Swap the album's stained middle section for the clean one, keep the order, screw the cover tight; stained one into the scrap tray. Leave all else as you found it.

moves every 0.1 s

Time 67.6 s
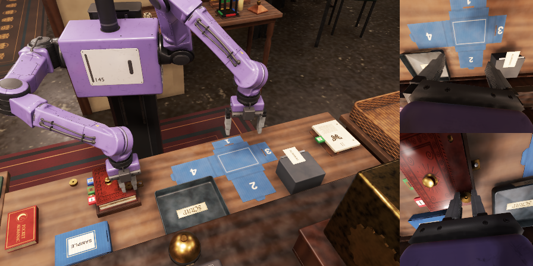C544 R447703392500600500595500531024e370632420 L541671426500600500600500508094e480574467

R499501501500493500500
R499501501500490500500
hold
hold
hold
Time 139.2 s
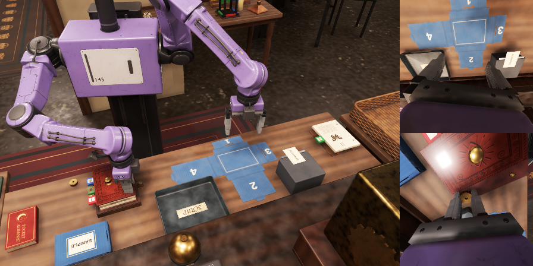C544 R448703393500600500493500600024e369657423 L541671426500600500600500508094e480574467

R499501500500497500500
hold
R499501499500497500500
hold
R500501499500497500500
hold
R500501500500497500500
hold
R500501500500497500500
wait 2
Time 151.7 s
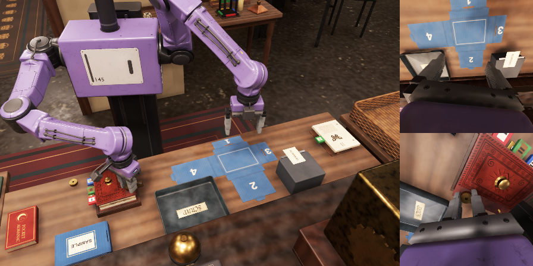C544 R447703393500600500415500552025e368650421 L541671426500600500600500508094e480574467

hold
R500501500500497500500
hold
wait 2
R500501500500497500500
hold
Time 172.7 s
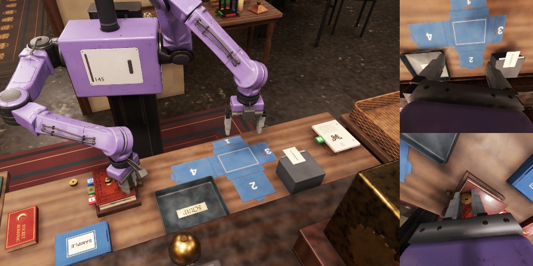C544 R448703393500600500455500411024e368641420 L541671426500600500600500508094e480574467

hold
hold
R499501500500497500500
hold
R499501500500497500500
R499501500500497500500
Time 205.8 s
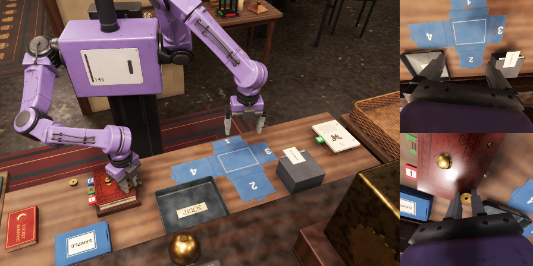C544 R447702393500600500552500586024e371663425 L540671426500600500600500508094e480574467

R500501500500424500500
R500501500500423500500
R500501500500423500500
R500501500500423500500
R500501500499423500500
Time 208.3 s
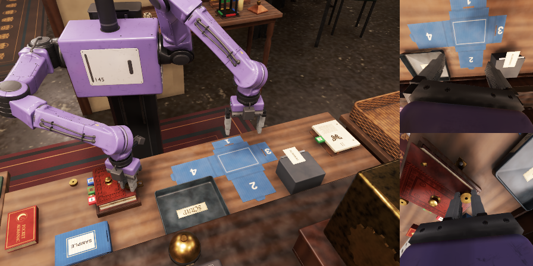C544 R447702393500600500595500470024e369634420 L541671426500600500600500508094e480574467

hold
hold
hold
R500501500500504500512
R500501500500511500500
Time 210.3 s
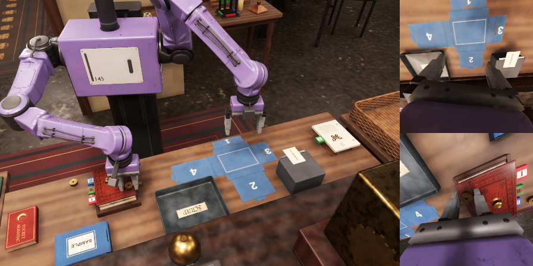C544 R448702393501600500400501497036e368647421 L541671426500600500600500508094e481573467

R500501500500577500500
R500501499500577501500
R500501500500577501500
R500501500500577500500
R500501500500577500500
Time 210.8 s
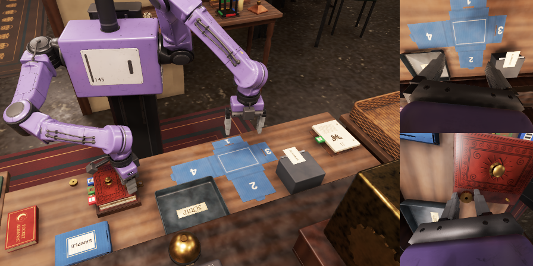C544 R448702393500600500447500585036e369654422 L541671426500600500600500508094e480574467

R500501500500577500500
R499501500500578500500
R500502501500578500500
R500502501500577500500e507520507
R500502500500577500500
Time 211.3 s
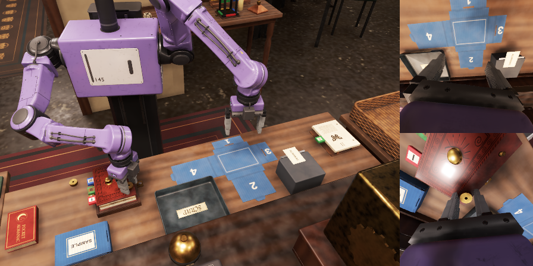C544 R448702393500600500547500588036e370660424 L541671426500600500600500508094e480574467

R500501500500573500500
R499501500500551500500
R500501500500521500464
R500501500500483500500
R500501500500454500500
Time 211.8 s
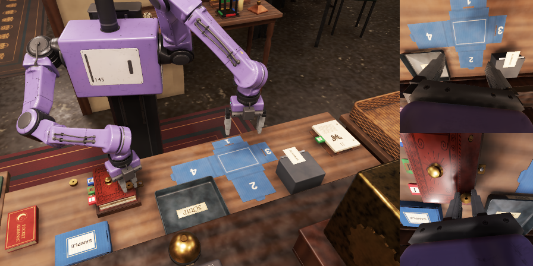C544 R447702393500600500578500562024e372665426 L540671426500600500600500508094e480574467

R500501500500435500500
R500501500500426500500
R500501500500423500500
R500501500500423500500
R500501500500423500500
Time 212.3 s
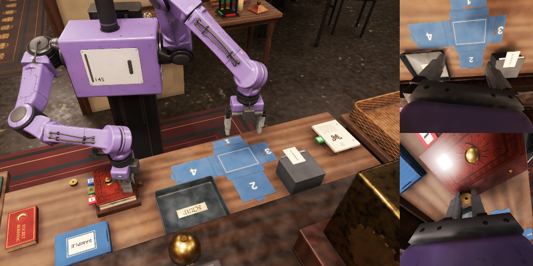C544 R447702393500600500492500600024e370658423 L540671426500600500600500508094e480574467

R500501500500423500500
R500501500500423500500e497484496
R500501500500423500500
R500501500500423500500
R500501500500423500500
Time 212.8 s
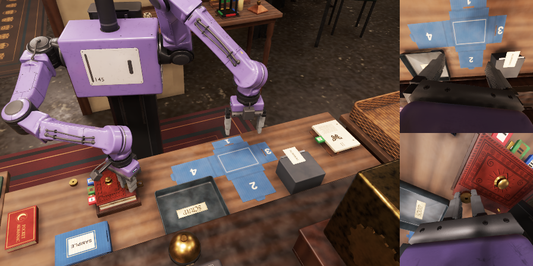C544 R447702393500600500410500543024e369652421 L540671426500600500600500508094e480574467

R500501500500423500500
R500501500500423500500
R500501500500423500500
R500501500500422500500
R500501500500422500500
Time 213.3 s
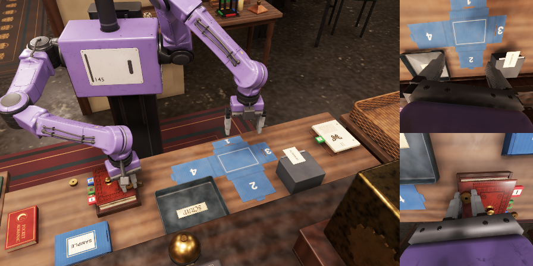C544 R447702393500600500417500444024e368645420 L541671426500600500600500508094e481574467

R500501500500423500500
R500501500500423500500e501486499
R500501500500423500500
R500501500500423500500
R500501500500423500500
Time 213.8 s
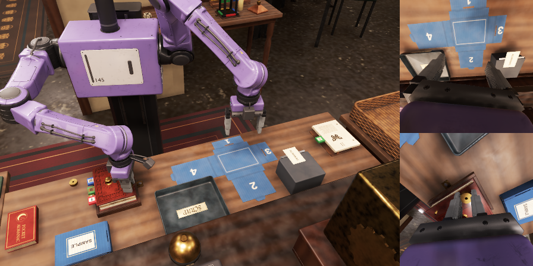C544 R447702393500600500507500400024e368639420 L541671426500600500600500508094e480575467

R500501500500422500500
R500501500500422500500
R500501500500422500500
R500501500500427500500e502492500
R500501500500446500500
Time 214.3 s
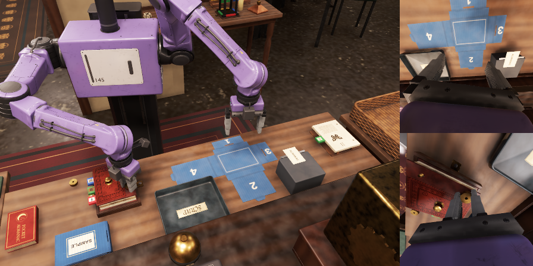C544 R447702393500600500589500454024e369634420 L541671426500600500600500508094e480574467

hold
R500501500500487500500
hold
hold
hold
R500501500500503500512
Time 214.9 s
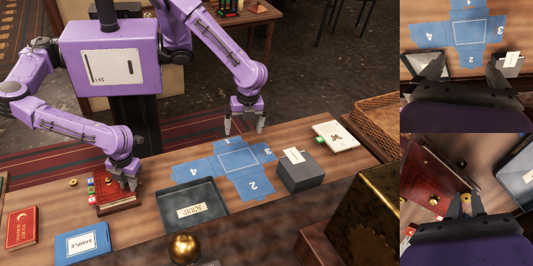C544 R447702393500600500596500471024e369634420 L541671426500600500600500508094e480574467

R500501500500510500500
R500501500500528500500
R500501500500547500500
R500501500500561500500
R500501500500567500500
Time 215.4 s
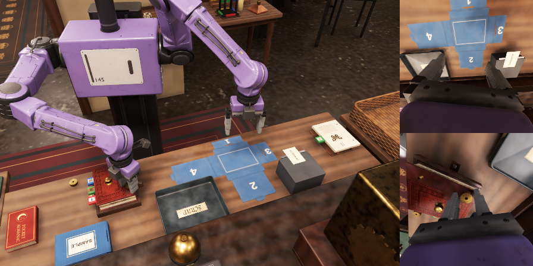C544 R447702393500600500577500436036e369636420 L541671426500600500600500508094e480574467

R500501500500570500500
R500501500500571500500
R500501500500571500500
R500501500500571500500e496513501
R500501500500571500500
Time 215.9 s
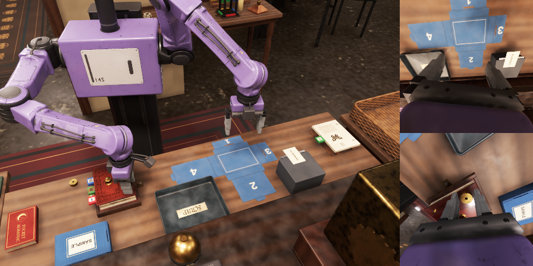C544 R448702393500600501493501400036e369639420 L541671426500600500600500508094e480574467

R500501500500571500500
R500502500500571500500
R500501500500571500500
R500501500499571500500
R500501501500571500500
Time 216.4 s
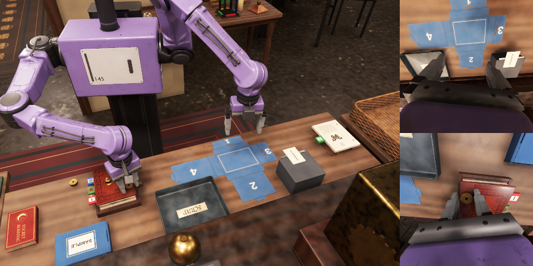C544 R447702393501600500414501449036e368645420 L541671426500600500600500508094e481574467

R500501501500571500500
R499501501500567500500
R500501500500546500500
R500501500500519500464e501505500
R500501500500484500500
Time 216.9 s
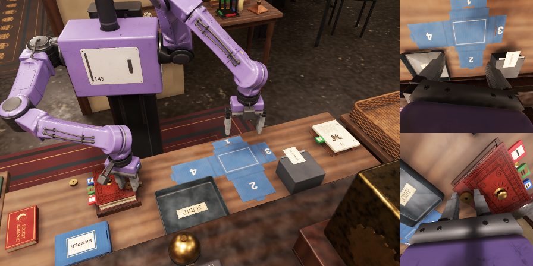C544 R447702393501600500402501522030e368649421 L541671426500600500600500508094e481574467

R500501500500457501500
R500501500500440501500
R500501500500432500500
R500501500500430500500
R500501500500429500500
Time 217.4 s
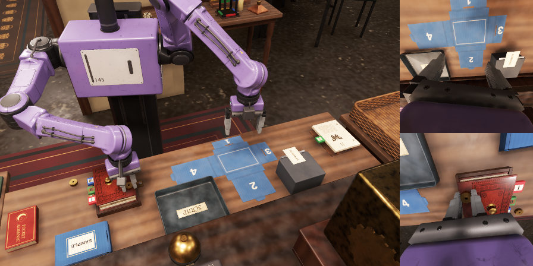C544 R447702393501600500412501453024e368645420 L540671426500600500600500508094e480574467

R500501500500429500500
R500500500500429500500
R500500500500429500500e500489500
R500500500500429500500
R500500500500429500500
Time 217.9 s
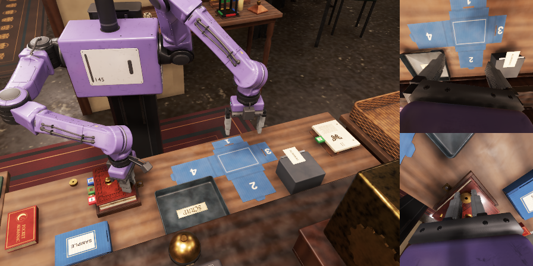C544 R447702393500600501488501401024e368640420 L541671426500600500600500508094e481574467

R500500500500429500500
R500500500500429500500
R500500500500429500500
R500500500500429500500
R500500500500432500500
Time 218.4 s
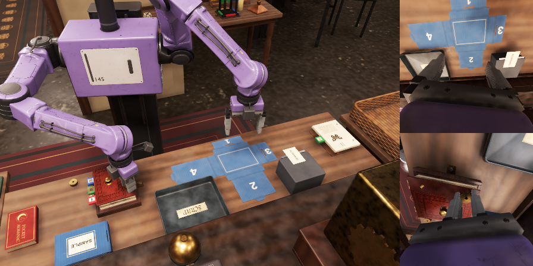C544 R447702393500600501575501433024e369635420 L541671426500600500600500508094e481574467

R500498500500450500500
R500496500500471500500
hold
hold
hold
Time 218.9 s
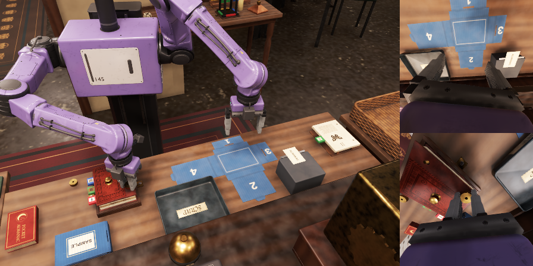C544 R447700393500600500596501472024e370633420 L541671426500600500600500508094e481574467

hold
hold
R500493500
R497486501500501500500
R486482502500503500500
R471484505500506500500
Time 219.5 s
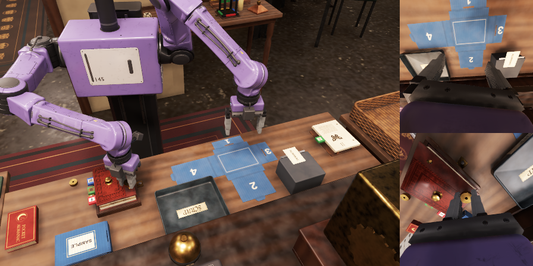C544 R447697393500600500596500471024e368631420 L541671426500600500600500508094e481574467

R453490507500508500500e450494503
R440495509500510500500
R433499510500510500500
R430501511500510500500
R429501511501510500500
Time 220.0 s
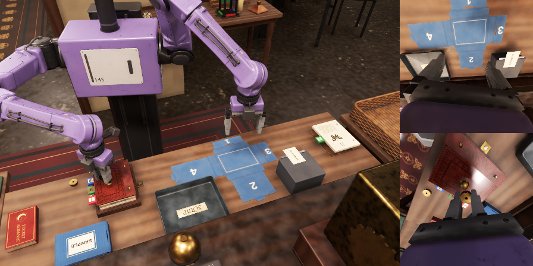C544 R425694395500600499592499460024e346629423 L540671426500600500600500508094e481574467

R429501511501510501500
R429501511501511501500
R429502511500511501500
R428502511500511500500
R430505511500511500500e448505542
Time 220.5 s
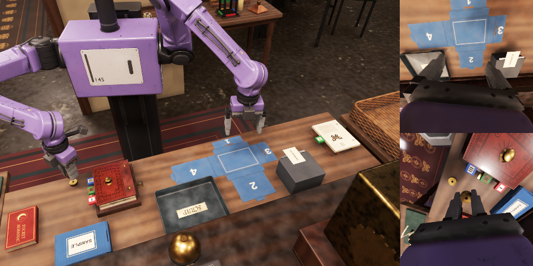C544 R397694399500600499585499447024e322628434 L541671426500600500600500508094e481574467

R438518510501511500500e456511539
R450534509501512501500e467518531
R467548505501511501500e481520518
R483553503500510501500
R493548501500507500500
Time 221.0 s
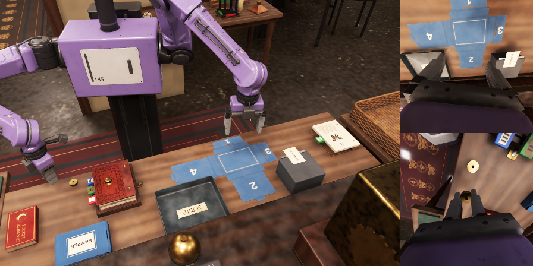C544 R379706401500600500576500435024e309635444 L540670426500600500600500508094e481574467

R498538501500505500500
R499526500
R500518500
R500511500
hold
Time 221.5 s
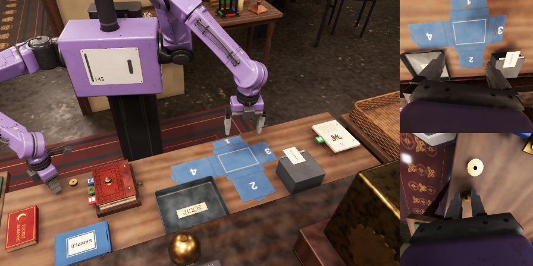C544 R379717402500600500573500432024e310639443 L540671426500600500600500508094e481574467

hold
hold
R500502500500500500513
hold
hold
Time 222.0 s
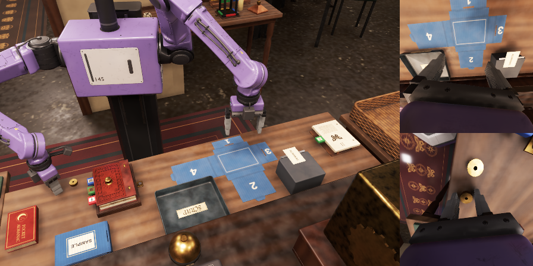C544 R379718402500600500573500432037e310639443 L541671426500600500600500508094e481574467

hold
R500496500
R500489500
R500476500500503500500
R500461500500506500500
R504449500500510500500
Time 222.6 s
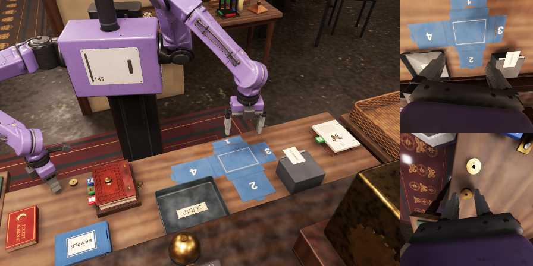C544 R379711401500600500571500430037e309636444 L540671426500600500600500508094e481574467

R511441500500513500500
R526447499500514500500
R544462498500515500500
R559479497500515500503e539493464
R568492496500515500500e549499459
